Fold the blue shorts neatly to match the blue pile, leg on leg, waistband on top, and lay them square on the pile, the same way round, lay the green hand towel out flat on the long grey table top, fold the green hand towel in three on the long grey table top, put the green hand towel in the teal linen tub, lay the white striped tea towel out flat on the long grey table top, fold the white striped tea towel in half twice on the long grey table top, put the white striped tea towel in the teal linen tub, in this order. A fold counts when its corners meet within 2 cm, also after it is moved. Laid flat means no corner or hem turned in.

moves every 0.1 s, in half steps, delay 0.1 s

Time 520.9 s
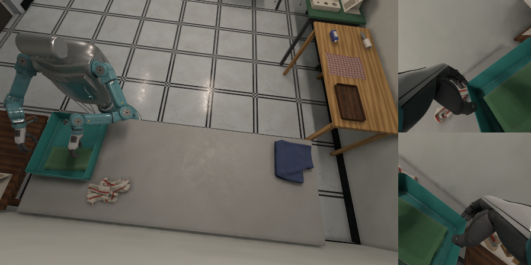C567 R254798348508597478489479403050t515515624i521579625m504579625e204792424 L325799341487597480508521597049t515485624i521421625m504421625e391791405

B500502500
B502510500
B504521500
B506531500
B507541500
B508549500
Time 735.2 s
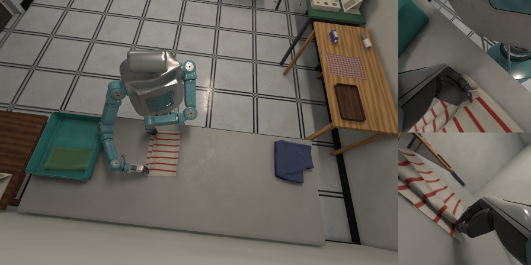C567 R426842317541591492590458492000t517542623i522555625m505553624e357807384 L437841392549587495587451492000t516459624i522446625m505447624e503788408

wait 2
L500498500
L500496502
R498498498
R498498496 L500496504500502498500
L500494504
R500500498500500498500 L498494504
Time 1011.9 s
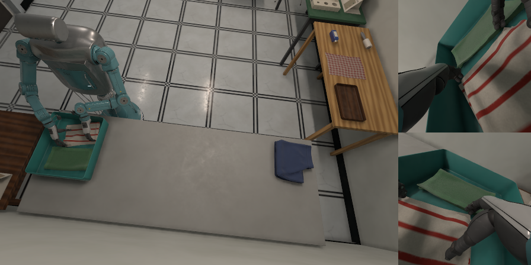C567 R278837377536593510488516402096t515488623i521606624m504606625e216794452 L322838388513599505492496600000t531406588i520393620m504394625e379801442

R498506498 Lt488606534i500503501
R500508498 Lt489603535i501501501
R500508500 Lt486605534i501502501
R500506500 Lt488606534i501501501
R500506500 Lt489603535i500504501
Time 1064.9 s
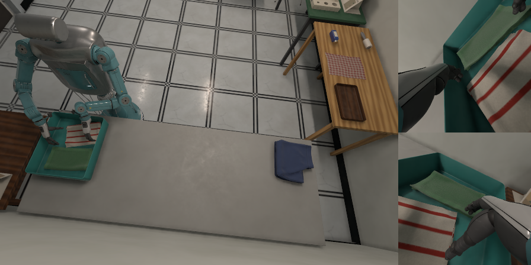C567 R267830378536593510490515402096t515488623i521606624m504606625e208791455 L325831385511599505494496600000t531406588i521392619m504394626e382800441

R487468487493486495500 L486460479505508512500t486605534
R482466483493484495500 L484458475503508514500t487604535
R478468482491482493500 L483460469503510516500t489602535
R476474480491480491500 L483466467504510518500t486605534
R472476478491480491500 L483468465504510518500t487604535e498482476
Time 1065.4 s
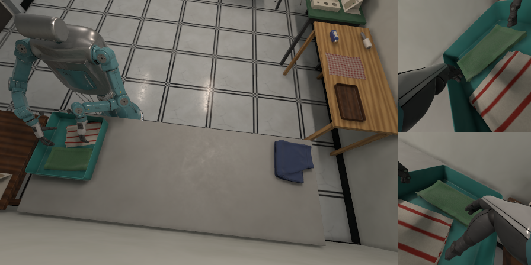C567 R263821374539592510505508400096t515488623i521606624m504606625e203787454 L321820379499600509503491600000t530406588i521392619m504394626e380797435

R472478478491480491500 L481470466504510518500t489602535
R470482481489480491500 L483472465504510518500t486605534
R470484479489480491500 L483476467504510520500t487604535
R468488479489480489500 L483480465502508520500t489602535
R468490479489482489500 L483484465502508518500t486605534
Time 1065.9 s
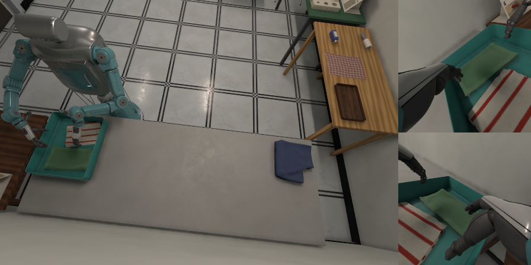C567 R256816368545589509524498403096t515488623i521606624m504606625e199782453 L315812370484598514514489598000t530405588i521392619m504394626e379793430

R468492481489484491500 L485488469501508516500t487604535
R473494484489484493500 L488490473501506514500t489602535
R477498486491486493500 L490494477501506512500t486605534
R483500489493490495500 L492496483501504510500t487604535
R490500495 L497500490t489602535
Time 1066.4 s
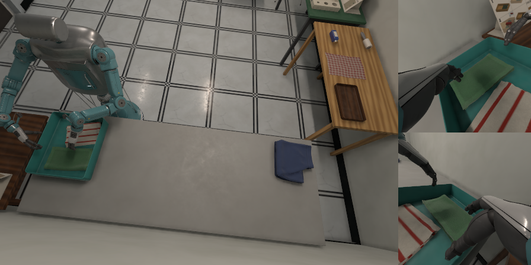C567 R248815363551586508537487408096t515488623i521606624m504606625e200781451 L311810363472595516521489597000t531406588i521392619m504394626e377791427

Lt486605534
L500500500t487604535
Lt489602535
Lt486605534
Lt487604535
Lt489602535
Lt486605534
Lt487604535
Lt489602535
Lt486605534
Lt487604535
Lt489602535
Lt486605534
Lt487604535
Lt489602535
Lt486605534
Lt487604535
Lt489602535
Lt486605534
Lt487604535
Lt489602535
Lt486605534
Lt487604535
Lt489602535
Lt486605534
Lt487604535
Lt489602535
Lt486605534
Lt487604535
Lt489602535
Lt486605534
Lt487604535
Lt489602535
Lt486605534
Lt487604535
Lt489602535
Lt486605534
Lt487604535
Lt489602535
Lt486605534
Lt487604535
Lt489602535
Lt486605534
Lt487604535
Lt489602535
Lt486605534
Lt487604535
Lt489602535
Lt486605534
Lt487604535
Lt489602535
Lt486605534
Lt487604535
Lt489602535
Lt486605534
Lt487604535
Lt489602535
Lt486605534
Lt487604535
Lt489602535
Lt486605534
Lt487604535
Lt489602535
Lt486605534
Lt487604535
Lt489602535
Lt486605534
Lt487604535
Lt489602535
Lt486605534
Lt487604535
Lt489602535
Lt486605534
Lt487604535
Lt489602535
Lt486605534
Lt487604535
Lt489602535
Lt486605534
Lt487604535
Lt489602535
Lt486605534
Lt487604535
Lt489602535
Lt486605534
Lt487604535
Lt489602535
Lt486606534i500502501
Lt490606534i501500500m500497498
Lt488617531i500491494m500490494
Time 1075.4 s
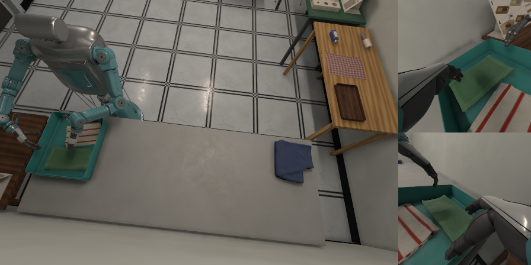C567 R248814363551586508538486408096t515488623i521606624m504606625e200781451 L311810362471594516522490597000t531406588i521392619m504394626e376791427

Lt487622528i500481487m500484490
Lt489626525i500480486m500484488
Lt488627524i500487491
Lt489627523i500495497m500491492
Lt491627523
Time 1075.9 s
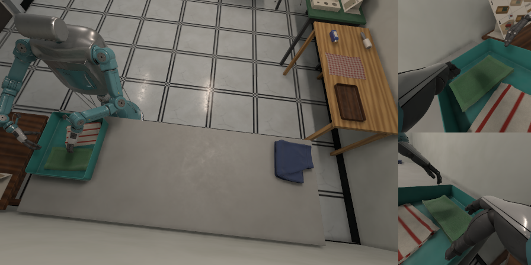C567 R248814363551586508538486408096t515488623i521606624m504606625e200781451 L311809362471594516522490597017t529405588i521371605m504375612e376791427

Lt489627523
Lt489629521
Lt487629522
Lt488629521
Lt492627523
Lt488631520
Lt489629521
Lt489629521
Lt487629522
Lt490627523
Lt491628522
Lt492627523
Lt492627523
Lt487626523
Lt488629521
Lt489628522
Lt490627523
Lt489629521
Lt489629521
Lt491627523
Lt487629522
Lt491627522
Lt492627523
Lt487629522
Lt489629521
Lt488626523
Lt492627523i500501500
Lt513612529i501496498m500497500
Lt520576536i503491494m500490500
Lt538556527i503489493m500485498
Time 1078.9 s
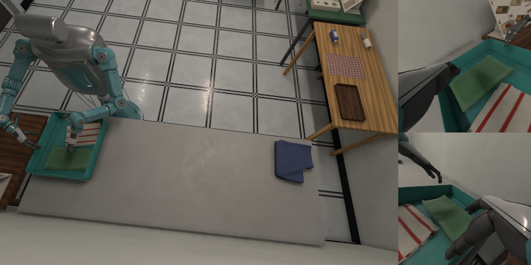C567 R248814363551586508538486408096t515488623i521606624m504606625e200781451 L311809362471594516522490597021t529405588i521370604m504369608e376791427

Lt545528512i504490492m500482494
Lt539504494i504492493m500490497
Lt527493489i502497498m500497499
Lt537502494i501497496m500498499
Lt541507500i500501502m500499499
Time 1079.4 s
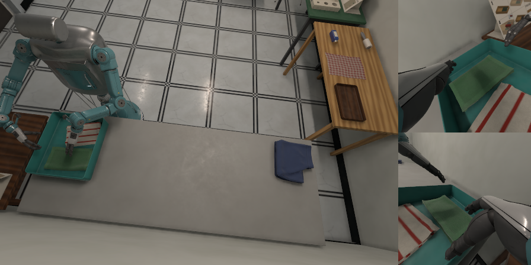C567 R248814363551586508538486408096t515488623i521606624m504606625e200781451 L311809362471594516522490597023t514390575i526356594m504349604e376791427

Lt544506500m501499499
Lt544505501
Lt546505500
Lt543506500i501499499
Li501499499
Lt544506499
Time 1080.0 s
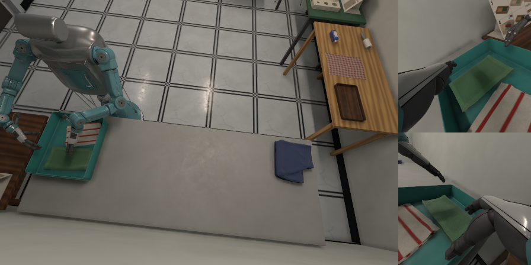C567 R248814363551586508538486408096t515488623i521606624m504606625e200781451 L311810362471594516522490597025t510391576i526356595m503346601e376791427

Lt542504500i500501500m503501500
Lt546504501m503501500
Lt545503501
Lt547504500i500501501m502502502
Lt542503500i500498498m501499498
Lt560514506i499504505m500502501
Lt571540522i497517517m500513511
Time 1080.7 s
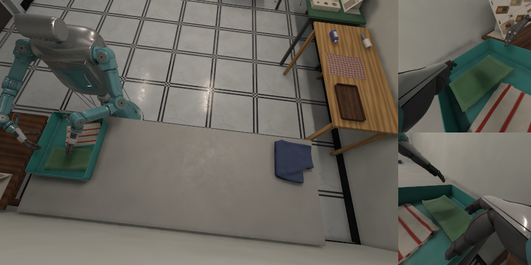C567 R248814363551586508538486408096t515488623i521606624m504606625e200781451 L311809362471594516522490597025t505392575i527356595m503347600e376791427

Lt561571539i495533526m500526519
Lt532600546i496533522m500541521
Lt509612541i497522512m500532513
Lt508610538m500520506
Lt505612537i496512505
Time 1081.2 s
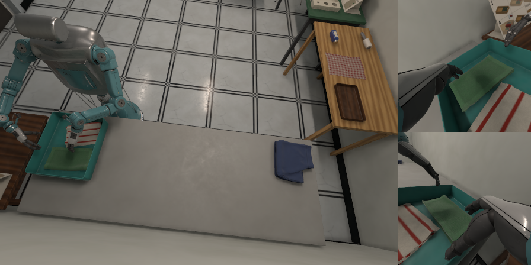C567 R248814363551586508538486408096t515488623i521606624m504606625e200781451 L311810362471594517522490597000t512399586i525384618m504386623e376791427

Lt508609538i496510504
Lt506609538
Lt510608538
Lt507609538i497507503
Lt511609538
Lt508609538i498507503
Lt511609538
Lt508609538
Lt511609538
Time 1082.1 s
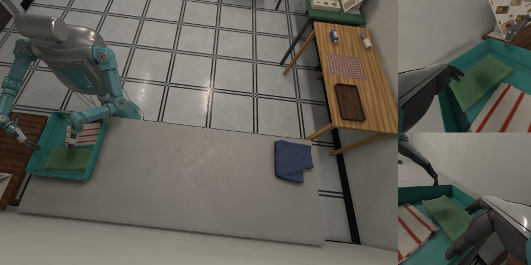C567 R248814363551586508538486408096t515488623i521606624m504606625e200781451 L311809362471594516522490597000t508399586i524388621m502391624e376791427

Lt508610538
Lt511609538
Lt507610538i498506503
Lt507612537m501502501
Lt508610538
Lt507612536i498505502m501501501
Lt508610537
Lt507611536
Lt508609537
Lt507611536
Lt508610537
Lt507612536i498505502
Lt508610537
Lt507612536
Lt508610536i498504502
Lt511609537i498503502m501501501
Lt508610536
Lt511608537
Lt508609536i498506503
Lt510609537
Lt507610536
Lt510610537i498506503
Lt507613536
Lt510610537
Lt507613536i498505502
Lt510610537
Lt507613536i499504502m501502501
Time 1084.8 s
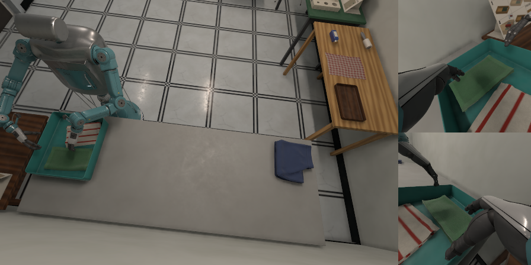C567 R248814363551586508538486408096t515488623i521606624m504606625e200781451 L311810362471594516522490597000t508399586i526388621m502390625e376791427

Lt509609537i500501501m501501501
Lt527597540i500498499m501499501
Lt544564537i501488493m501489498
Lt545530522i503475481m501475492
Lt540509506i503475478m501469485
Lt540505499i502483483m501477486
Lt520501495i500494493
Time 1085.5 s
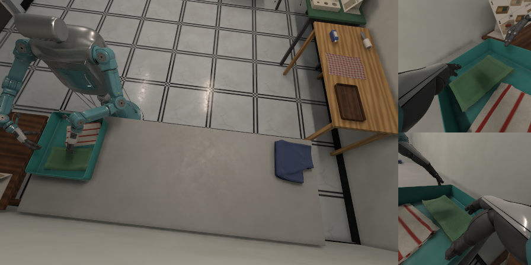C567 R248814363551586508538486408096t515488623i521606624m504606625e200781451 L311809362471594516522490597021t528399586i534362603m503363617e376791427

Lt508495489i497498498m501494494
Lt508498493i496499499m500496496
R500498500 L502498502t507499495m500496496
R501490508500500502500 L505492508500502500500t504499498i498500500
R501480516502502504500 L509484515t504499498
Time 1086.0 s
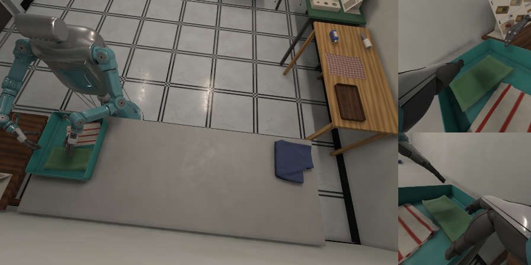C567 R248814363551586508538486408096t515488623i521606624m504606625e200781451 L311809362471594516522490597032t553399577i529356597m504348604e376791427

R504470526503504506500 L516474523498502500500i499499499m501499499
R505462534503506508500 L521468528496504500500t500499499i499499499m501499498
R506456544503506508500 L527464536t499499499m500500499
R506454550505508510500 L530462542498506498500
R507456554505508510500 L534466545498506498500t498498500m500501500
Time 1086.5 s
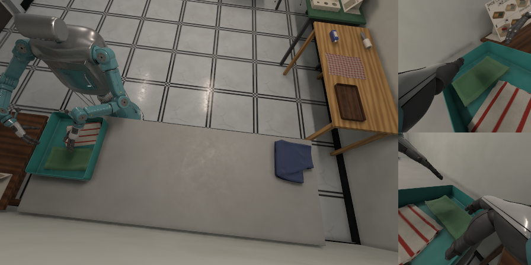C567 R248807369547588508535489407096t515488623i521606624m504606625e193778456 L315804367471594515524492597031t557398575i527356597m504347603e382791429

R507460556503508510500 L538470549498506498500t499499500m500501500
R507464558503508510500 L540472549498506500500t499499500m500497496
R507466560505508512500 L540474549496506500500
R507468560505508512500 L540476549496506498500
R507472560503508510500 L543478550498506498500
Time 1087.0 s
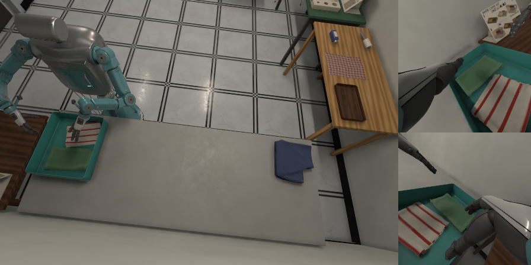C567 R250796386538592507528496404096t515488623i521606624m504606625e185772464 L326794381472595513529495596028t556396575i527356597m504351607e392792434

R505476560503510510500 L545480550498506498500
R505478560503510510500 L544482548498506498500
R507482556503508510500 L542486544498506498500
R506486550503506508500 L538490541
R506490542503504506500 L529494534500504500500
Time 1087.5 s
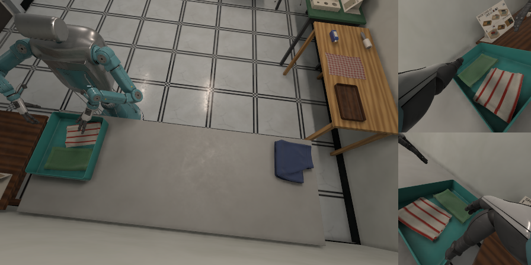C567 R252790401530595506519500402096t515488623i521606624m504606625e180766469 L337789394474596511534498594028t556396575i527356597m504350607e404791441

R503494530501504506500 L522496524
R501498516 L513498513500502498500
hold
L500500500500500500500
hold
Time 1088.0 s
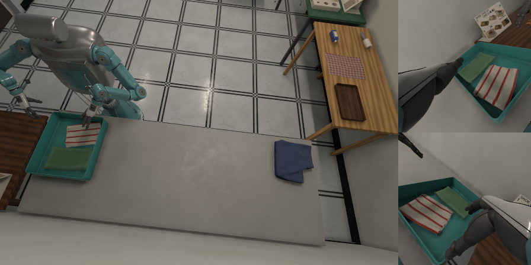C567 R252788408526596506516501401096t515488623i521606624m504606625e179764471 L343788399475596511536498593028t556396575i527356597m504350607e409790446

R500500500
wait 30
Li500499498
Lt510508504i499503504m500499498
Lt522533520i497515514m500507505
Lt514562538i495528522m500522514
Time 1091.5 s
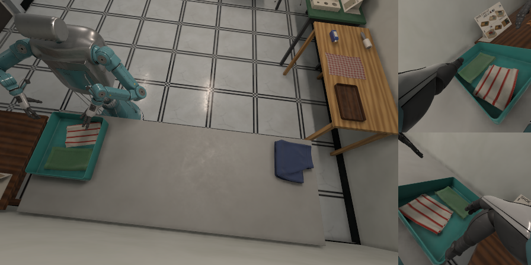C567 R252788408526596506517502401096t515488623i521606624m504606625e179764471 L342788399475596511536498593029t558398576i527358599m504351607e409790446

Lt480585544i495530520m500536515
Lt442586530i497519511m500534510
Lt449556513i499512506
Lt467529499
Lt488512497
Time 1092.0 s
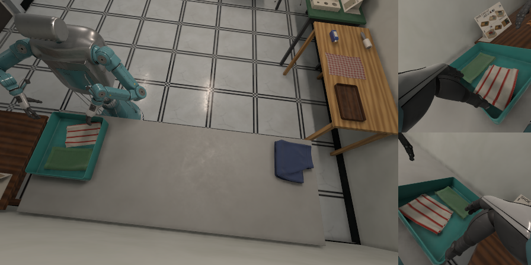C567 R252788408526596506517502401096t515488623i521606624m504606625e179764471 L342788399475596511536498593095t529501626i521391623m504392625e409790446

Lt493505498
hold
hold
hold
hold
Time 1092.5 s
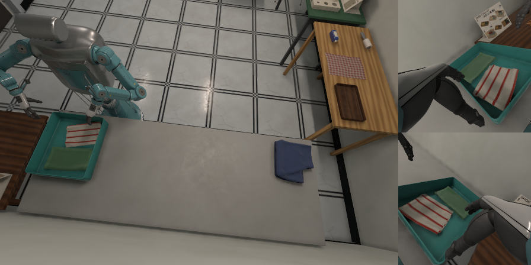C567 R252788408526596506517502401096t515488623i521606624m504606625e179764471 L342788399475596511536498593096t515512623i521394624m504393625e409790446

hold
hold
hold
hold
hold
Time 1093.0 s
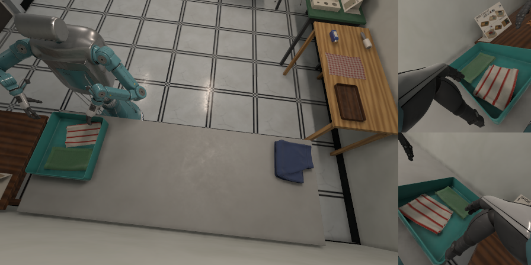C567 R252788408526596506517502401096t515488623i521606624m504606625e179764471 L342788399475596511536498593096t515512623i521394624m504393625e409790446

hold
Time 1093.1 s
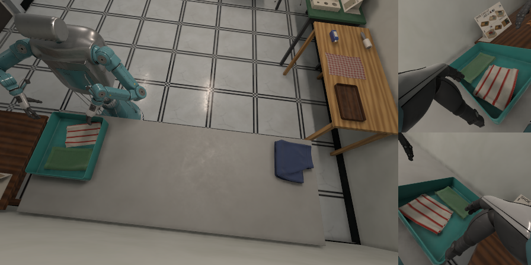C567 R252788408526596506517502401096t515488623i521606624m504606625e179764471 L342788399475596511536498593096t515512623i521394624m504393625e409790446

hold
hold
hold
hold
hold
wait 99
done
